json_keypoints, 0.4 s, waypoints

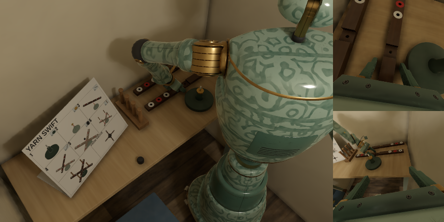R 290 -106 224, 50 71 -49, 82 -57 0, 110. L 406 323 19, 40 -42 -81, -72 -69 1, 62. Base. Camera -690 325 1261, 60 4 -80, 7 -100 0
{"right": {"points": [230.1, -192.0, 283.8, 236.3, -69.2, 224.6, 343.0, -143.6, 224.3]}, "left": {"points": [358.0, 374.2, 116.5, 376.5, 295.2, 19.1, 435.4, 351.7, 18.7]}, "base": [0.0, 0.0, 0.000]}

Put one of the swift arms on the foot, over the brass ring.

{"right": {"points": [230.2, -192.2, 283.6, 236.4, -69.4, 224.5, 343.1, -143.7, 224.2]}, "left": {"points": [358.1, 373.4, 114.6, 391.4, 308.5, 17.1, 421.3, 337.4, 16.9]}, "base": [0.1, 0.0, -0.001]}
